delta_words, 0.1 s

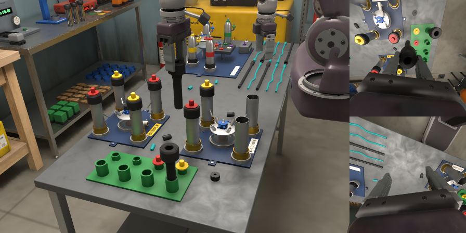R 323 450 1296, 0 100 0, 13 0 -99, 92. L -17 339 921, -1 100 0, -58 -1 -81, 44. Base. Camera 681, -3 48 87, 100 6 0

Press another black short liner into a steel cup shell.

R right 0 tipaway 0 L right 42 up 13 away 35 tipaway 0 close 1 B500500500
